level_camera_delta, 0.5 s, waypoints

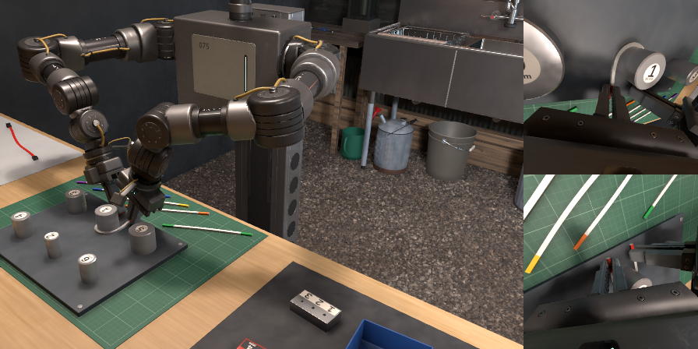R -338 614 1006, 31 90 -30, 65 -43 -62, 8. L -293 614 968, -33 90 27, -71 -43 56, 7. Base. Camera 1497, 1 46 89, 100 -2 0

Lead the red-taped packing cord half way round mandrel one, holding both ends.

R491472509501499501514 L510472493499502499515 B500500500
